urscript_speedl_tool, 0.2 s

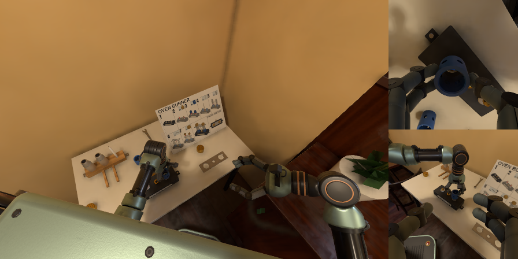R 133 482 184, -84 46 30, 29 -11 95, 56, tips 0 -37 146, 12 36 146, -12 35 147. L -156 781 311, -1 100 0, -22 0 -98, 37, tips 0 27 145, 12 -28 146, -12 -27 147. Base. Head 12 53. Camera 884, 0 80 60, 100 0 0

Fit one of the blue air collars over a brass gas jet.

speedl(in_tool([0.000, 0.000, 0.000, 0.00, 0.00, 0.00]), a=5) # right
rq_move(142) # right
set_thumb([0.000, 0.000, 0.000]) # right
set_index([0.000, 0.000, 0.000]) # right
set_middle([0.000, 0.000, 0.000]) # right
speedl(in_tool([0.002, -0.001, 0.028, 0.04, -0.01, 0.00]), a=5) # left
rq_move(210) # left
set_thumb([0.000, 0.000, 0.000]) # left
set_index([0.000, 0.000, 0.000]) # left
set_middle([0.000, 0.000, 0.000]) # left
set_base([0.000, 0.000, 0.00])
set_head([0.00, 0.00])
